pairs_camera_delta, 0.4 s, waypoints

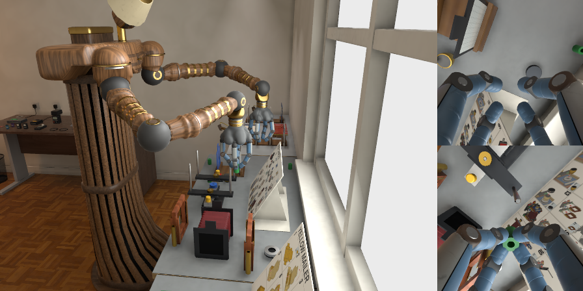R 77 81 1434, 3 94 35, 99 3 -15, 16, tips 0 -17 179, 19 0 179, 0 19 180, -17 0 179. L 239 -43 1851, 2 94 34, 46 -31 83, 38, tips 0 29 179, 29 0 179, 0 -29 179, -29 0 179. Base. Camera 835, -2 -94 -34

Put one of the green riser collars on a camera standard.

R: position x=-27 y=-39 z=+44 rotation rx=-0.5 ry=-0.2 rz=+0.3 grip=-15 thumb thumb_x=+0 thumb_y=+13 thumb_z=-7 index index_x=-18 index_y=+0 index_z=-10 middle middle_x=+0 middle_y=-20 middle_z=-11 ring ring_x=+17 ring_y=+0 ring_z=-10 | L: position x=+0 y=+0 z=+0 grip=+1 thumb thumb_x=+0 thumb_y=+0 thumb_z=+0 index index_x=+0 index_y=+0 index_z=+0 middle middle_x=+0 middle_y=+0 middle_z=+0 ring ring_x=+0 ring_y=+0 ring_z=+0 | base forward=+0 left=+0 turn_left=+0.0
